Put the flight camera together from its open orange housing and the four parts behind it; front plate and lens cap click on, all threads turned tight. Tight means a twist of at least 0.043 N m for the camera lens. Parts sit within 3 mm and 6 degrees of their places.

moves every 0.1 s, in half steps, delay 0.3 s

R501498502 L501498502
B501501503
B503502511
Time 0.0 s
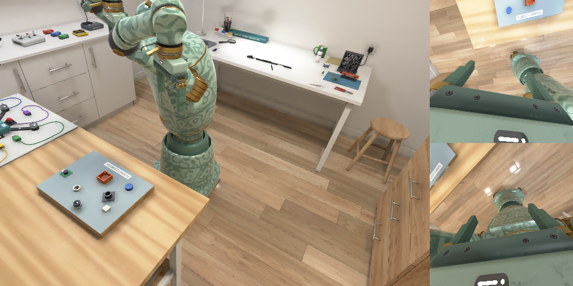C539 R415591497500600501444500583110e377563551 L477594412500600500443500582110e433571460

R502500499 B507505522
B510507534
B514510544
B516512553
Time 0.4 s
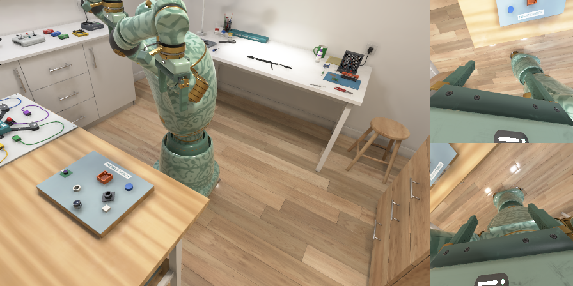C539 R416591495500600501442500582110e377563550 L479594411500600500441500581110e434571459

B518514561
B520515568
L503500500 B522517572
B522518575
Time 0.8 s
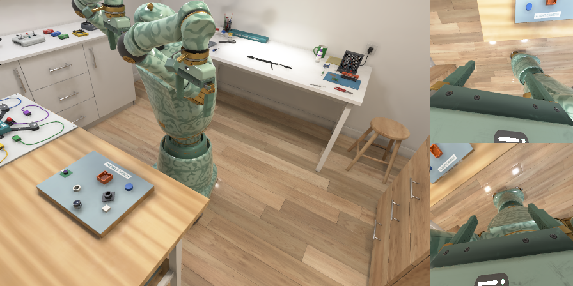C539 R422591479500600501432500573110e376563531 L496594405500600500431500572110e444571448

B522518576
B522517575
B522516572
B520516568
